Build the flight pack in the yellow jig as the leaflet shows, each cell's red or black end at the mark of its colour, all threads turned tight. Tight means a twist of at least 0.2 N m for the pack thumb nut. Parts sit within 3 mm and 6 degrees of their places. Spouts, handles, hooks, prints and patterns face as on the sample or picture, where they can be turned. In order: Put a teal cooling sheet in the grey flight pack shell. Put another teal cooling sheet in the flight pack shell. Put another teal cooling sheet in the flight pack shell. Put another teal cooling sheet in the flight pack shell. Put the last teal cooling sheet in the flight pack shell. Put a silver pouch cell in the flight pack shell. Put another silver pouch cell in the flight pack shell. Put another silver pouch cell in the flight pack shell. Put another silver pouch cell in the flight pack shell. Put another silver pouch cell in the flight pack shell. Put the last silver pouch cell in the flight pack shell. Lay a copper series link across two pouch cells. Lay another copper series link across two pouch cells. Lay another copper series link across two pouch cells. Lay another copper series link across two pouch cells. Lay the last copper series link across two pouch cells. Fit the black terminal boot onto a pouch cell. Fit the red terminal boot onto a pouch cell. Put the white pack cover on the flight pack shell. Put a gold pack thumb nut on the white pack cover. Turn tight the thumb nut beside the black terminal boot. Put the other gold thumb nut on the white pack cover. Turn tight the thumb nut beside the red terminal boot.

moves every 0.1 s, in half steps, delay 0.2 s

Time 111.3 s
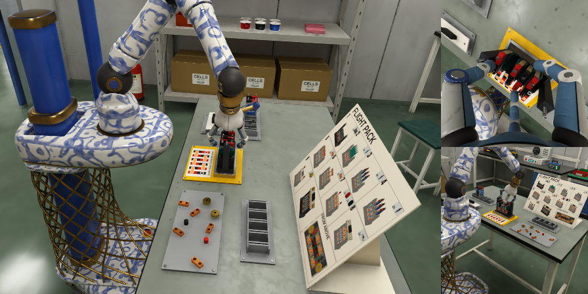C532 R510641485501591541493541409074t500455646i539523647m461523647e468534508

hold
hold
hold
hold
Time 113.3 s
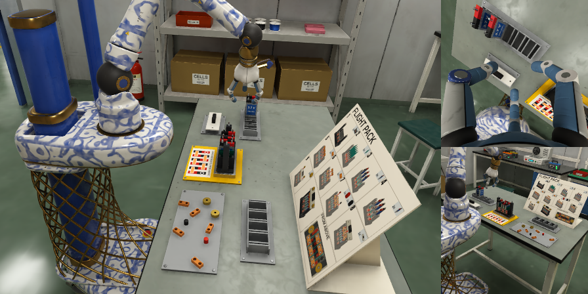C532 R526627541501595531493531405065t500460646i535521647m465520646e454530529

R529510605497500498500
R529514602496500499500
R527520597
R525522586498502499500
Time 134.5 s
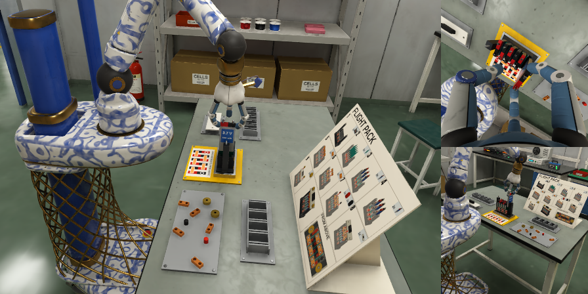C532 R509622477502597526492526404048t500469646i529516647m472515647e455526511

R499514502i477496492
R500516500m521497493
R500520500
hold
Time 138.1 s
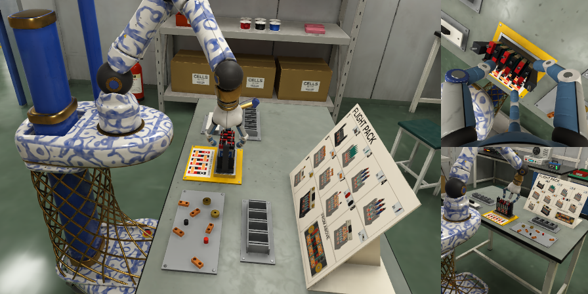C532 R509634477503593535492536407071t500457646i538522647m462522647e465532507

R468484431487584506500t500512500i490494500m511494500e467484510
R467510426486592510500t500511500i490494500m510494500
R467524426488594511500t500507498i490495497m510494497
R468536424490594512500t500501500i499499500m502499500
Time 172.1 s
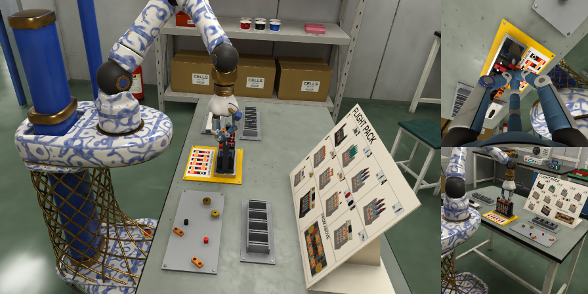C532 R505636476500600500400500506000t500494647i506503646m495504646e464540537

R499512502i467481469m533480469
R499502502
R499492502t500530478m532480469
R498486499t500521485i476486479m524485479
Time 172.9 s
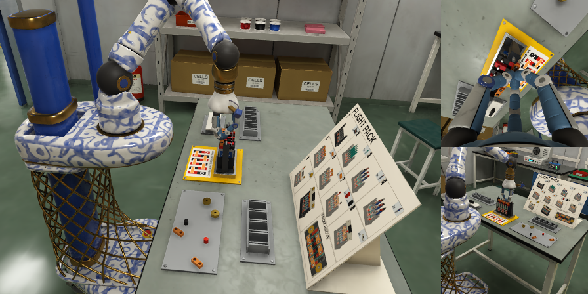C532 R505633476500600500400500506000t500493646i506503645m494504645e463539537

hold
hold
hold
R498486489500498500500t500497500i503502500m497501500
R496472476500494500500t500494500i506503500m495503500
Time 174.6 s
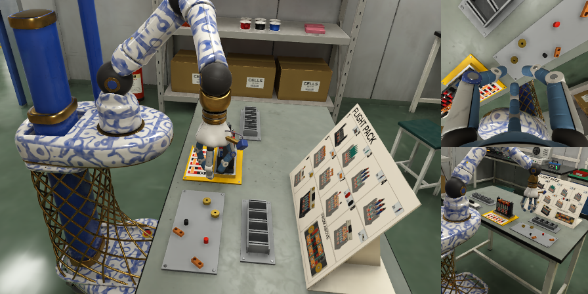C532 R499635428500600501407500464030t500477646i520511647m480512647e477542499

R485538402498476499500
R485538402498476499500
R487542403498474499500
R488544406498476499500
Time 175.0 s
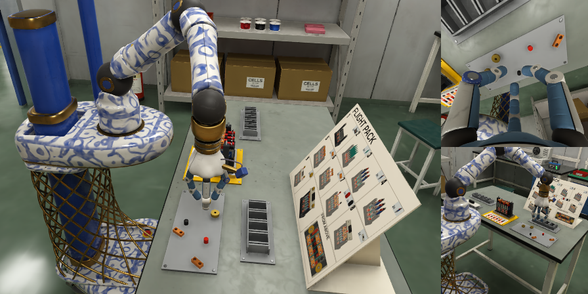C532 R495642407499600501415500447030t500477646i520511647m480512647e480550480

R488546413498478499500
R490546424498480499500e493560433
R493540448498486499500
R498532470498492499500
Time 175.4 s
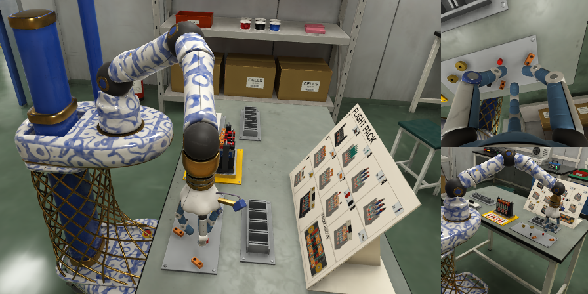C532 R493651387499600501426500433030t500477646i520511647m480512647e479562462

R500518488
hold
R500500500
hold
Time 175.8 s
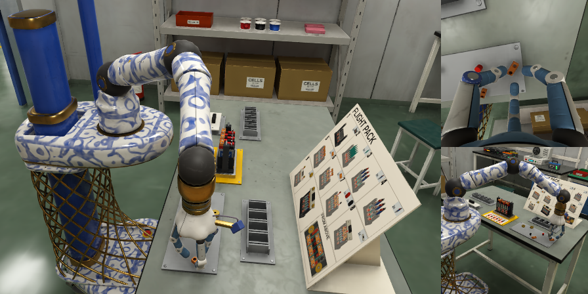C532 R492658379499600500431500428030t500477646i520511647m480512647e478569454

R500500500
R499504502500498500500
R499512502
R499520502500498500500
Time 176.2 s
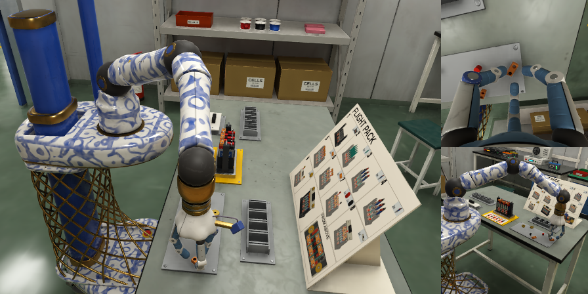C532 R492658379499600500431499428030t500477646i520511647m480512647e478569454

R500524500
R500520500
R500514500
hold
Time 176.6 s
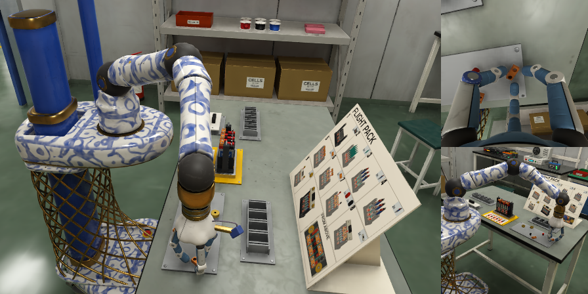C532 R492662379499600500432500427030t500477646i520511647m480512647e479571454

R500504500
Rt500502500i498499500m502499500
Rt500504500i496498500m504498500
hold
Rt500504500i500500499m504498500
Rt500504500i500500499m504498500
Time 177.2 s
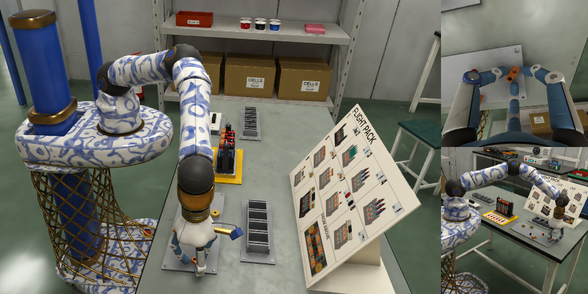C532 R492663379499600500432499427028t500478646i520511647m481511646e479571454

Rt500504500
Rt500504500m503498500
Rt500504500m503498500
Rt500502500m503498500
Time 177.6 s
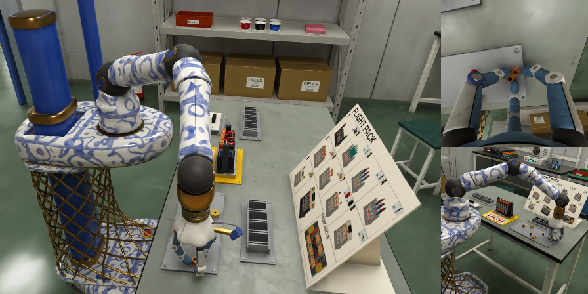C532 R492663379499600500432500427022t500483646i520512647m485509646e479571454

Rt500502499i496497498m503498498
hold
R500500500t500503499i495497499m504497498
R502492501
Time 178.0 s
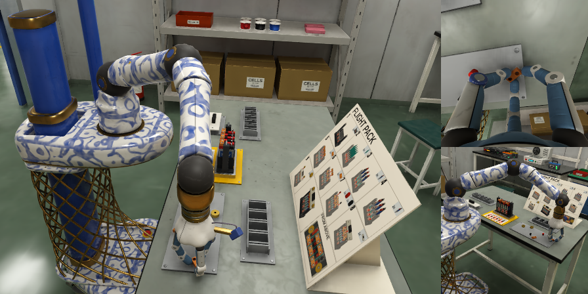C532 R492663379499600500432500427020t500485647i520512646m487508646e479571454

R502480501
R500470500
R497478501
R500490500
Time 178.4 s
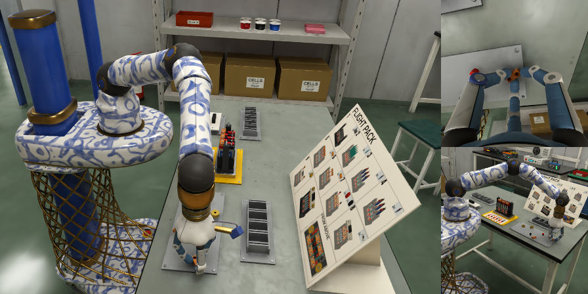C532 R492661380499600500432500427017t500485647i517510646m488508646e479571454

hold
Rt500503498i499499499m502497499
R499498502500498500500
R503488514500488500500
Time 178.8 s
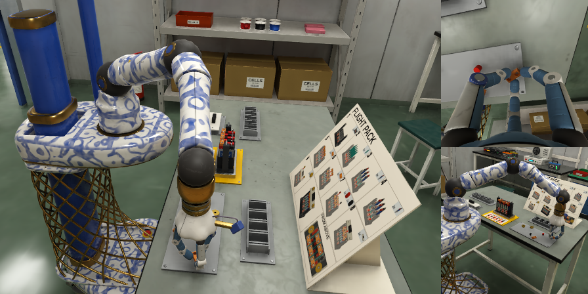C532 R492659380499600500432500427017t500485647i517510646m488508646e478569455

R508474532500476500500
R513462556500458500500
R518454579501442498500
R522450594501432498500
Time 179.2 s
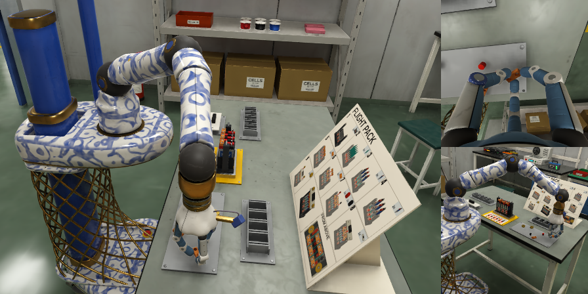C532 R492656382499600500438499421017t500485646i517510646m487507646e478566457

R524450599502426501500
R523452604502424501500e481432576
R523456604502424501500
R525456605502422501500
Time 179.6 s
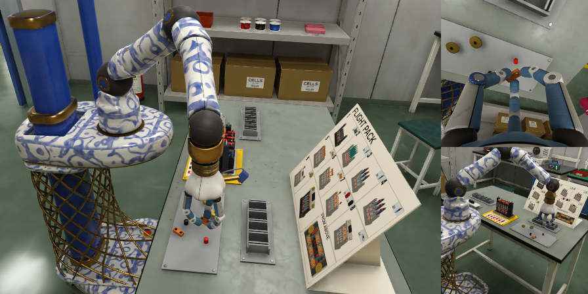C532 R496646401500600500481500402017t500485646i517510646m487507646e476550471

R525458605503420502500
R525460605503422502500
R525462607503422502500t500503499i500499500m502496498
R524464609503420502500
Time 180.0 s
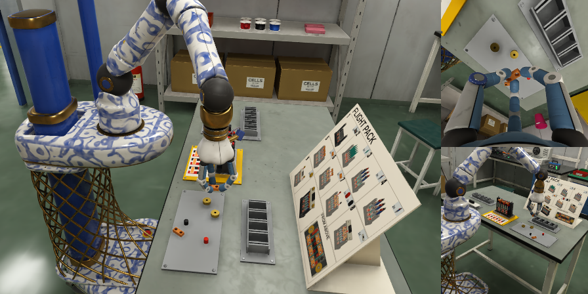C532 R501638422500600500536500407017t500485646i517510646m487507646e469537486

R524466609503420502500
R524470606503420502500
R524474609503418502500i497499499m503497499
R523482611502418501500
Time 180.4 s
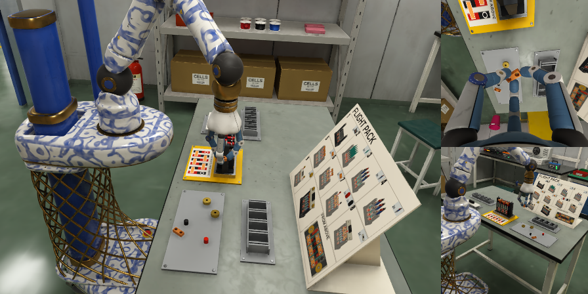C532 R506630445498600501581502441017t500485646i517510646m487507646e459528496

R523490611502420501500i498499500
R520508601502426501500
R518524586503436502500
R512534555502458501500
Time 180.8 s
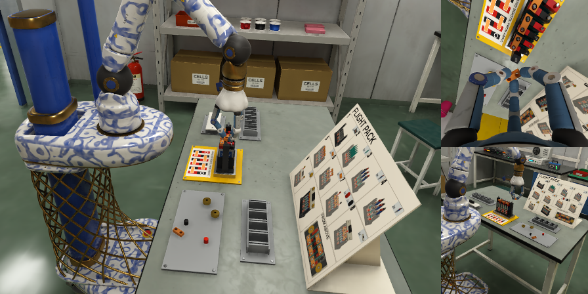C532 R510627468497600500600503497017t500485646i516510646m487507646e451524502

R506534528502480501500
R500522507
hold
R500500500
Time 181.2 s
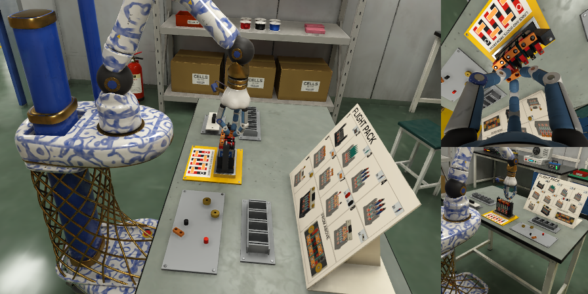C532 R513633480496600499595504529017t500485646i517510646m487507646e453525504

Ri499498499m503498498
hold
hold
R501502498499492497500
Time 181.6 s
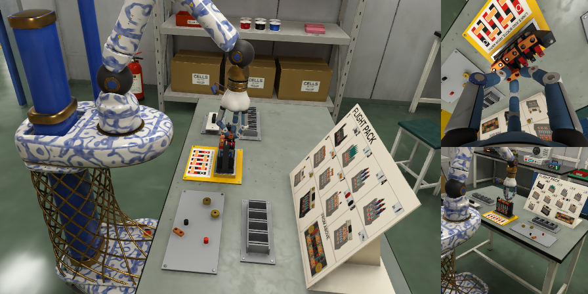C532 R513634481496600500595504530017t500485646i517510646m487507646e453525504

R504506498501484496500
R503510499
R501514498
R500516500
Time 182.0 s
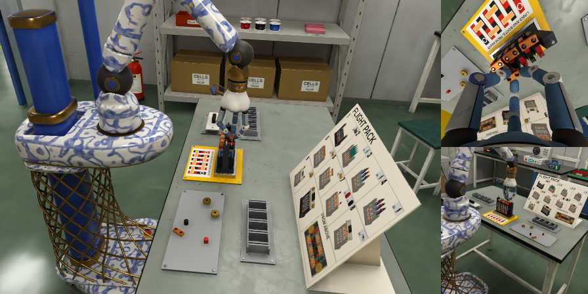C532 R513634480497600500594503535016t500485646i517509646m487507646e453525504

R500516500t500502499i499499499m502498499
Rt500501500m501499500
Rt500499500i502501501m499500500
Rt500498500i503502502m498501500
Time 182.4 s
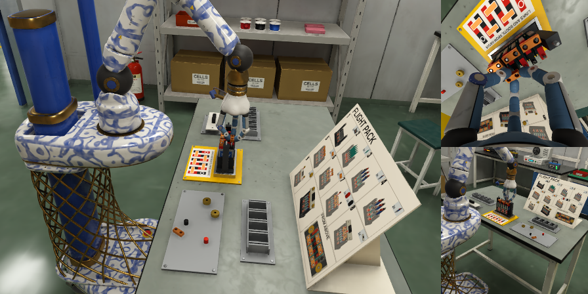C532 R514637480498600500593502536015t500485646i516508645m487507646e455526504

Rt500498500i504503502m498501500
Rt500498500m498501500
Ri505503502
Ri506504502
Ri506504503
Ri507504503
Ri507505504
Ri508505504
